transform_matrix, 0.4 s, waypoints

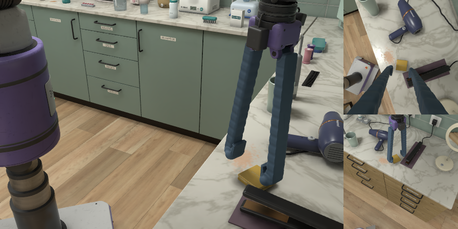R 583 -571 71, -2 1 -100, 32 -95 -2, 80. Camera 253 -1106 525, 23 84 -49, 96 -27 0
matrix: 0.948 0.317 -0.018 0.583 0.317 -0.948 0.010 -0.571 -0.014 -0.016 -1.000 0.071; gripper: 0.080

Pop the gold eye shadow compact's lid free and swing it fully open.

matrix: 0.949 0.316 -0.008 0.584 0.316 -0.949 0.002 -0.571 -0.007 -0.005 -1.000 0.064
